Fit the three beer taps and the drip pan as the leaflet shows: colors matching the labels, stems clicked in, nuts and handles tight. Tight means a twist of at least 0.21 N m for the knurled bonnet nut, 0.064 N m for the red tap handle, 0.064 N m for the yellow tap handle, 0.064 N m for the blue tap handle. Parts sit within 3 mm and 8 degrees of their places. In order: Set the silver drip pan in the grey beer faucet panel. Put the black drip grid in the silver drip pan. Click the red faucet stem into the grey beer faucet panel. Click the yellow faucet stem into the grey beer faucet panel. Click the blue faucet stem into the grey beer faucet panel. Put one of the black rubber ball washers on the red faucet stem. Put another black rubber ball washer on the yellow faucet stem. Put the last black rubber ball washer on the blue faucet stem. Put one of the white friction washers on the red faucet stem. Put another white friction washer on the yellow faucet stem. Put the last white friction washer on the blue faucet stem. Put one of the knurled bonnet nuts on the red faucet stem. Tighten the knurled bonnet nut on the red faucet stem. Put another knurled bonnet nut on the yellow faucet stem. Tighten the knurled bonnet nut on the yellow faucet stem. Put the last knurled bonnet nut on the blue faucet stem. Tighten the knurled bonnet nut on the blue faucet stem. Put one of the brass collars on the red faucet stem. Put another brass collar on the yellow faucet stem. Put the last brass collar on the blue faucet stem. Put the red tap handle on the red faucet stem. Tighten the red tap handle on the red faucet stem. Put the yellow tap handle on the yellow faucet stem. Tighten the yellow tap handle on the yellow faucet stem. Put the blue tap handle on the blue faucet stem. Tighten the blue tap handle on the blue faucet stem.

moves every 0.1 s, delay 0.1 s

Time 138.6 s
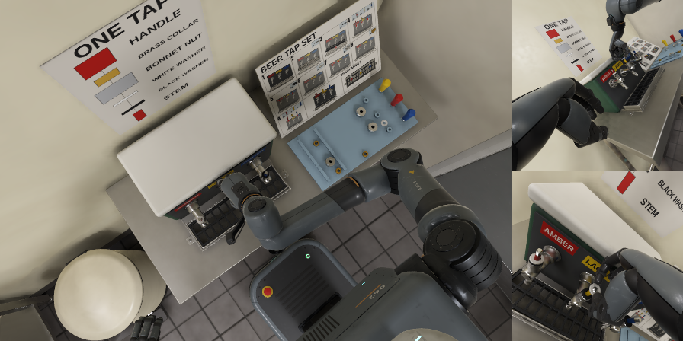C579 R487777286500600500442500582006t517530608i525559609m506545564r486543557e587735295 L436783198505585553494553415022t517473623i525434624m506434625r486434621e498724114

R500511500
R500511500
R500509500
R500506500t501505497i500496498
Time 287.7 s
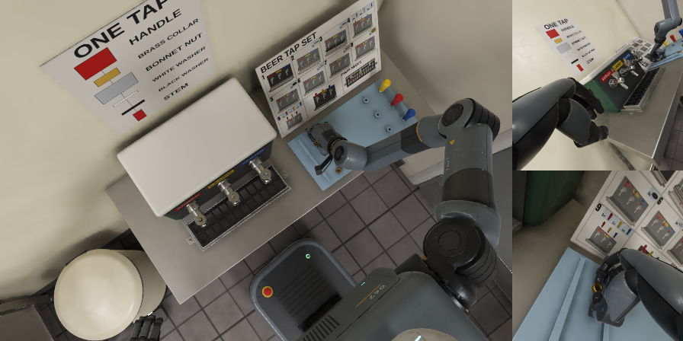C579 R552826336500600500457500591005t517530606i525560608m506544573r487540564e611704313 L436783198505585553494553415022t517473623i525434624m506434625r486434621e499724114

Rm500500497r500500497
Rt500504499m500500497r500500497
Ri500496499m500500497r500500497
R500498500t501505498i500495498m500500497
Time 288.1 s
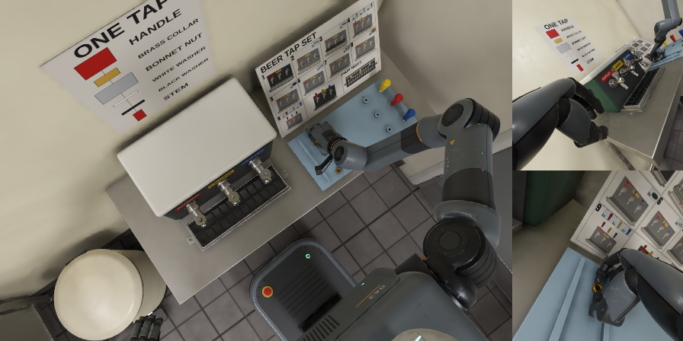C579 R552826336500600500457500591004t517531607i525559608m506544569r487540560e611704313 L436783198505585553494553415022t517473623i525434624m506434625r486434621e499724114

R500494500m500500497r500501498
R500488500t501506499i499494498m500500497r500501498
R500484500m500500497
R498478498m500501498r500501499
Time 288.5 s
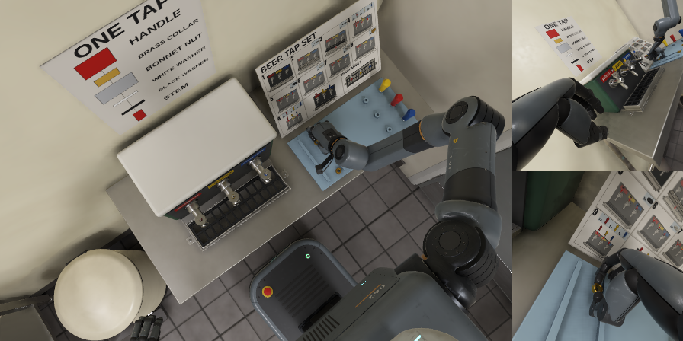C579 R552823336500600500457500591003t516531607i525559609m506544565r487541557e612702314 L436783198505585553494553415022t517473623i525434624m506434625r486434621e499724114

R494468494500499500500e506477504
R487462487e504473505
R480461479500498500500e502476504
R476461475e500481503
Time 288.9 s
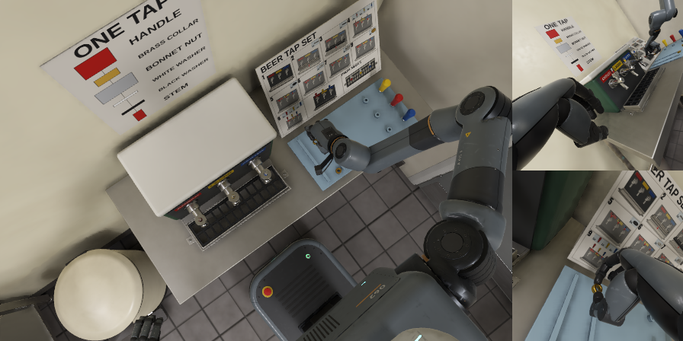C579 R548809332500600501456499590004t516532607i525559609m506545563r487542557e615693315 L436783198505585553494553415022t517473623i525434624m506434625r486434621e499724114

R475462474500498500500e497484503
R475463474500497500500e495487503
R474463474e494486504
R473464473499498499500
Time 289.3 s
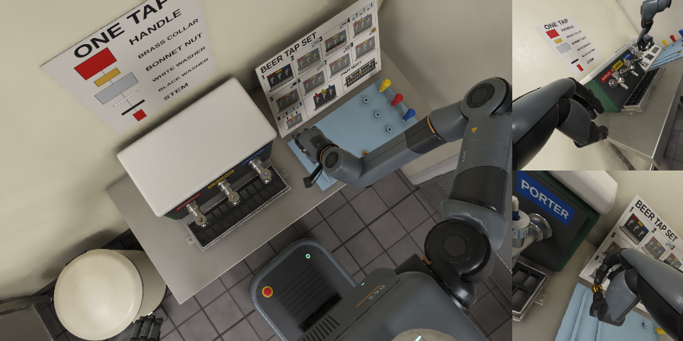C579 R536792321500600501453499588004t516532607i525559609m506545563r487542557e614685316 L436783198505585553494553415022t517473623i525434624m506434625r486434621e499724114

R471466472499497499500
R469469471500497500500
R466472470500498500500e471500507
R464476470500498500500e463502507
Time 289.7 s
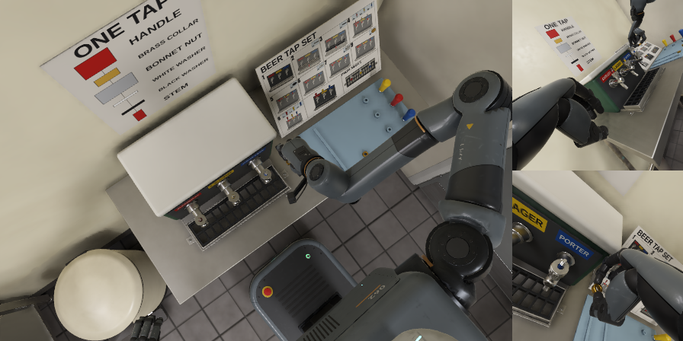C579 R523777309500600500450500587004t516532607i525559609m506545563r487542557e608682318 L436783198504585553494553415022t517473623i525434624m506434625r486434621e499724114

R462481470500498500500e459504506
R460485470500498500500e455508503
R458489469500497500500e453510500
R457493469e450511496
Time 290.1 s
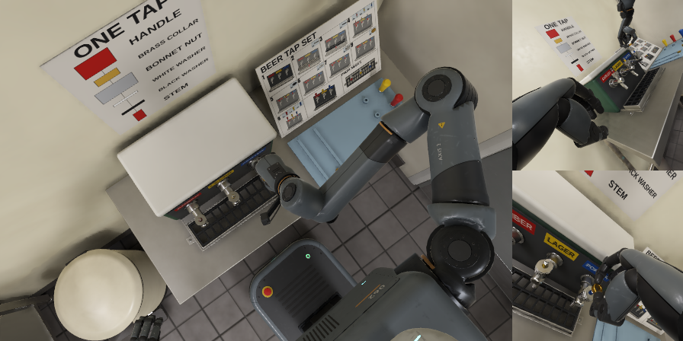C579 R506770296500600500447500585004t516532607i525559609m506545563r487542557e591684321 L436783198504585553494553415022t517473623i525434624m506434625r486434621e499724114

R457498469500498500500e449511492
R457500470500498500500e451511488
R457501470500498500500e453512484
R458501471500498501500e456511481
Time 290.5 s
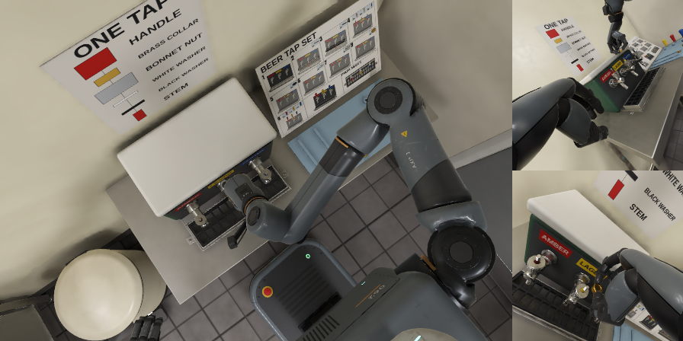C579 R487769283501600500445500583004t516532607i525559609m506545563r487542557e569689318 L435783198504585553494553415022t517473623i525434624m506434625r486434621e499724114

R460501473500497501500t503505498i500494496r500501500e461509480
R465504478e469510481
R472508485e476509483
R479511492
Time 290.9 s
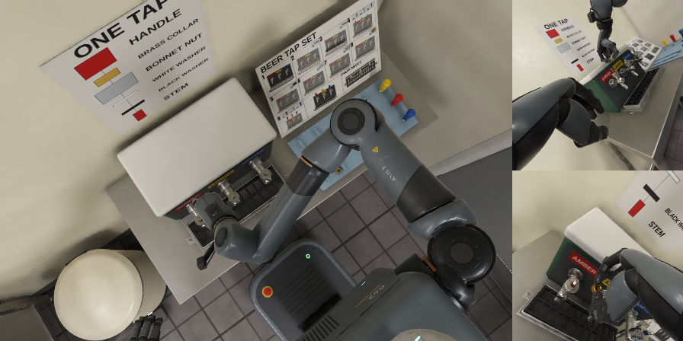C579 R470771272501600500442500582004t517531607i525558609m506545563r486543557e551693310 L435783198504585553494553415022t517473623i525434624m506434625r486434621e499724114

R484512497
R490509499
R496504500
hold
